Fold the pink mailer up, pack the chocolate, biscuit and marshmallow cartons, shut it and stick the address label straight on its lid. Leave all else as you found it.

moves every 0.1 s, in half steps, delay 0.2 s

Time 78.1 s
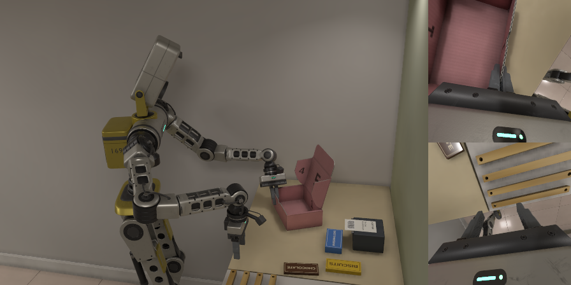C523 R505745579500600499473499404071e435687563 L552769692508585447401500485003e479722743

hold
hold
R502502500
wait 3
L500502500500500500538
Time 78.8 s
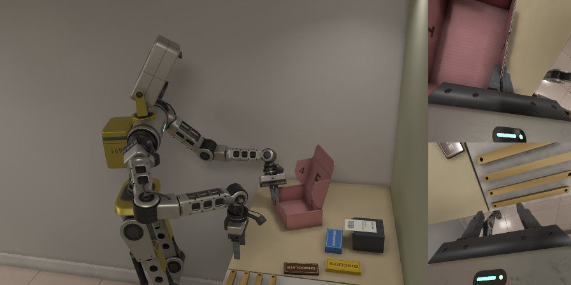C523 R506745579500600499473499404071e435687563 L552769692508585447401500485003e479722743

hold
hold
hold
L500492504
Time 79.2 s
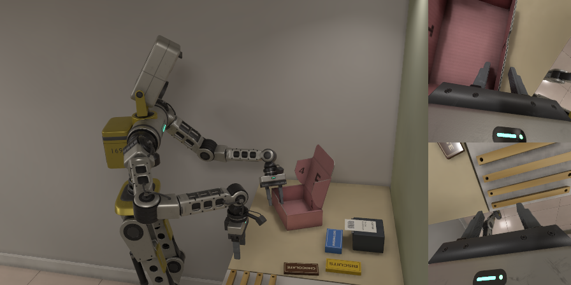C523 R506745579500600499473499404071e435687563 L552770692508585447401500485041e479722743

L499478514
L496460526
L493442536
L479434536504502498520
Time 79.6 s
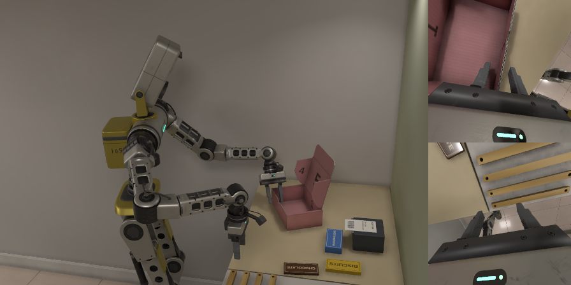C523 R506745579500600499473499404071e435687563 L552765695508585447401500485041e478723746

L456436526512506497500
L429446510523508494500
L408460494531510491500
L397468485533510489500e466528503
